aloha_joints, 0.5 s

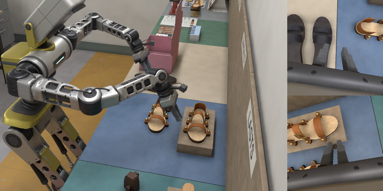R joints 85 9 -77 57 -122 78 48, 655 -53 160, 47 0 -88, 0 -100 0, 11. L joints 74 89 -77 119 -103 60 23, 435 378 136, 49 -8 -87, -17 -99 0, 33. Torso joints 358. Base. Camera 743 -1198 965, -18 83 -53, 97 22 2
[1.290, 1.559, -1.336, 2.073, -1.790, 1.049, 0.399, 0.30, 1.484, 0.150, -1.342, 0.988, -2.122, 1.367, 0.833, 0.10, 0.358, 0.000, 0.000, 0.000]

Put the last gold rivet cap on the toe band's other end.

[1.290, 1.559, -1.335, 2.073, -1.790, 1.049, 0.400, 0.30, 1.427, -0.070, -1.414, 0.963, -2.204, 1.370, 1.051, 0.00, 0.357, 0.000, 0.000, 0.000]
